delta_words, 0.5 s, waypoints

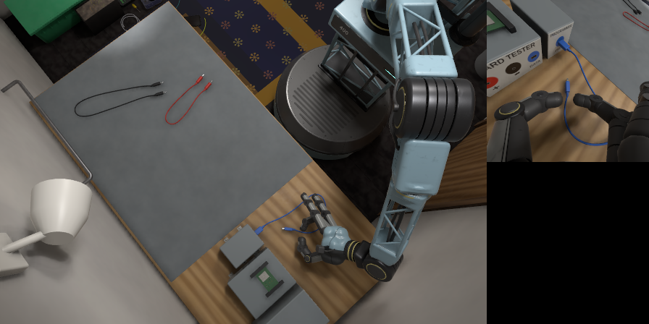R 192 1149 -10, -67 70 25, 16 -20 97, 17, tips 0 -21 158, 30 125 157, 0 19 161, -30 125 157. Camera 1207, 0 98 20, 100 0 0

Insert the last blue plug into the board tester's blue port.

R left 29 down 30 away 8 tipaway 3 ccw 3 tipright 2 close 14t500506500i500500500m500491499r500500500
